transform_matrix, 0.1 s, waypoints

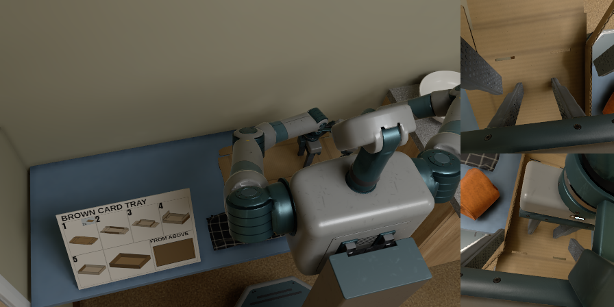R 524 -203 71, 10 55 -83, 99 0 13, 128. L 548 -163 15, 0 0 -100, -100 -1 0, 56. Base. Camera -386 438 1550, 55 -17 -82, -24 -97 4
right matrix: -0.070 0.992 0.104 0.524 0.837 0.002 0.548 -0.203 0.543 0.126 -0.830 0.071; gripper: 0.128
left matrix: 0.008 -1.000 0.001 0.548 -1.000 -0.008 0.001 -0.163 -0.001 -0.001 -1.000 0.015; gripper: 0.056
base: 0.000 0.000 0.000

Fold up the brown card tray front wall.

right matrix: -0.073 0.992 0.103 0.512 0.834 0.005 0.551 -0.203 0.546 0.126 -0.828 0.084
left matrix: 0.005 -1.000 -0.002 0.547 -1.000 -0.005 -0.003 -0.162 0.003 0.002 -1.000 0.001
